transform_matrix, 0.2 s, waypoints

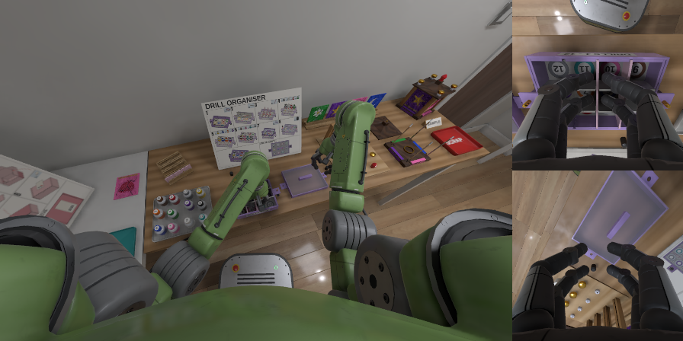R 469 -277 121, 0 0 -100, 61 79 0, 26, tips 18 -21 146, 18 21 147, -18 21 147, -18 -21 147. L 362 -1 37, -1 0 -100, -23 97 1, 10, tips 19 13 147, 18 -14 146, -18 -13 147, -18 14 147. Base. Camera 101 -2 694, 53 -1 -85, -2 -100 0
right matrix: -0.790 0.613 0.001 0.469 0.613 0.790 -0.003 -0.277 -0.003 -0.001 -1.000 0.121; gripper: 0.026; thumb: 0.018 -0.021 0.146; index: 0.018 0.021 0.147; middle: -0.018 0.021 0.147; ring: -0.018 -0.021 0.147
left matrix: -0.973 -0.232 -0.006 0.362 -0.232 0.973 0.005 -0.001 0.005 0.006 -1.000 0.037; gripper: 0.010; thumb: 0.019 0.013 0.147; index: 0.018 -0.014 0.146; middle: -0.018 -0.013 0.147; ring: -0.018 0.014 0.147
base: 0.000 0.000 0.000

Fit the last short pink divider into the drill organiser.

right matrix: -0.790 0.613 0.002 0.469 0.613 0.790 -0.003 -0.277 -0.003 -0.002 -1.000 0.121; thumb: 0.018 -0.021 0.147; index: 0.018 0.022 0.147; middle: -0.018 0.022 0.147
left matrix: -0.977 -0.215 -0.006 0.365 -0.215 0.977 0.004 0.005 0.005 0.006 -1.000 0.056; gripper: 0.008; thumb: 0.019 0.012 0.147; index: 0.018 -0.012 0.146; middle: -0.018 -0.012 0.147; ring: -0.018 0.012 0.147
